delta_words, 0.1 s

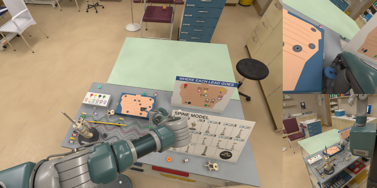R 89 974 473, -1 100 1, 56 0 83, 19, tips 17 23 106, 17 69 107, 6 43 74, -10 40 66, -22 39 60. Base. Camera 969, -4 82 58, 100 5 0

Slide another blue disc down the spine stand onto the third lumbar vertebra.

R left 1 down 2 near 1 tipaway 0 open 1t500496500i501496501m500500500r500500500l500500500 B500500500
